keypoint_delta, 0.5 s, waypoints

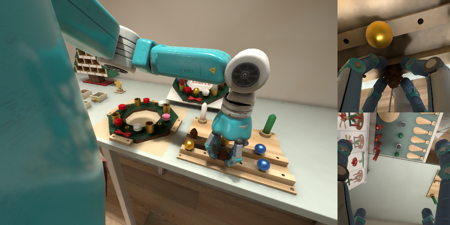R 512 -93 -59, 0 100 0, -55 0 83, 126, tips 0 -73 123, 72 0 123, 0 72 123, -72 0 123. L 141 281 261, 0 100 0, 99 0 15, 30, tips 0 21 123, 22 0 123, 0 -22 123, -22 0 123. Base. Head 57 31. Camera 314, 0 51 86, 100 0 0

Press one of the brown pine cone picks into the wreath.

R500500500t500500500i500500500m500500500 L500496500476501496522501505t500494499i491500498m500508498r509500498 B500500500 E500500
